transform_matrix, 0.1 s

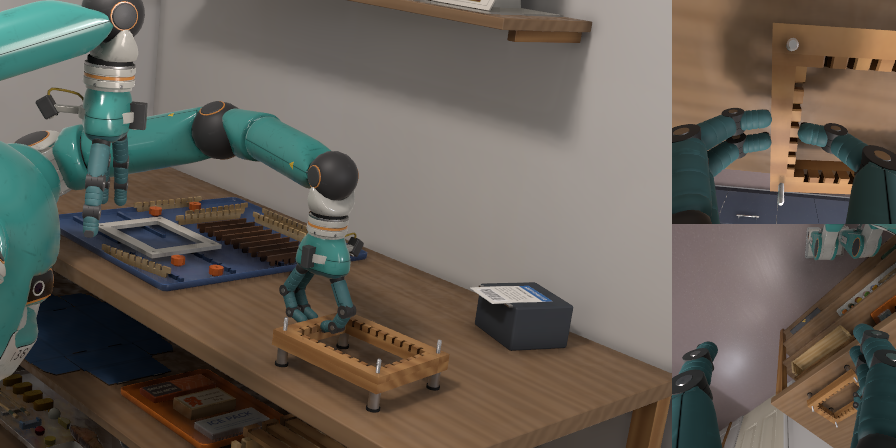R 292 -329 270, 0 0 -100, 0 100 0, 126, tips 0 -75 146, 12 74 147, -12 74 147. L 579 -70 45, 0 0 -100, 71 -71 0, 22, tips 0 21 130, 12 -18 131, -12 -18 131. Base. Camera 496 -1645 637, 6 96 -26, 99 -3 11
right matrix: -1.000 0.000 0.001 0.292 0.000 1.000 0.000 -0.329 -0.001 0.000 -1.000 0.270; gripper: 0.126; thumb: 0.000 -0.075 0.146; index: 0.012 0.074 0.147; middle: -0.012 0.074 0.147
left matrix: 0.705 0.709 -0.002 0.579 0.709 -0.705 0.000 -0.070 -0.001 -0.002 -1.000 0.045; gripper: 0.022; thumb: 0.000 0.021 0.130; index: 0.012 -0.018 0.131; middle: -0.012 -0.018 0.131
base: 0.000 0.000 0.000

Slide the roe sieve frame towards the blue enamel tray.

left matrix: 0.706 0.709 -0.003 0.579 0.709 -0.706 0.001 -0.070 -0.001 -0.003 -1.000 0.045; gripper: 0.004; thumb: 0.000 0.011 0.124; index: 0.012 -0.008 0.126; middle: -0.012 -0.008 0.126
